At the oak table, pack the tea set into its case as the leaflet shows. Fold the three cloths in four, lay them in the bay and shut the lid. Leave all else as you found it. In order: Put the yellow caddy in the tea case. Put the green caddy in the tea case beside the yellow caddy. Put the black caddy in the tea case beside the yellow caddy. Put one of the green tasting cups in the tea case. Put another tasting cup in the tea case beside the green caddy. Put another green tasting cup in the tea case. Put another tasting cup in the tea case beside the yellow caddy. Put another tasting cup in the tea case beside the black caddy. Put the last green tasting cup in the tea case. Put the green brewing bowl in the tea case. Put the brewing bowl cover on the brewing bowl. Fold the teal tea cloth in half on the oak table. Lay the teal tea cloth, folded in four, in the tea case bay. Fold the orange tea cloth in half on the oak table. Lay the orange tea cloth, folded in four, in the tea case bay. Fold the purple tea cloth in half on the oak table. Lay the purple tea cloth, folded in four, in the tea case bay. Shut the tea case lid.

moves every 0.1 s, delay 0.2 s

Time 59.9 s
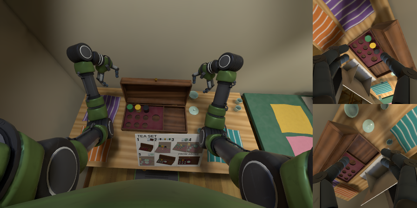C560 R570647365499600500569500427067t500457645i512542646m488542647e569644285 L436642372500600500568500574067t500543645i512459646m488459647e439641294 E503560

hold
hold
hold
B501495500
B503485499
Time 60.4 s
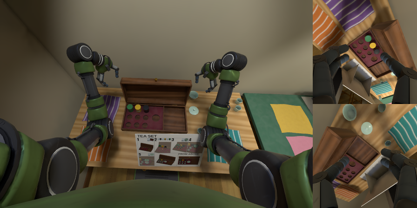C560 R573647366500600500567500426067t500457645i512542646m488542647e570643285 L436642372500600500568500574067t500543645i512459646m488459647e439641294 E503560

B506474497
B508463496
B510454495
B511447494
B513441493
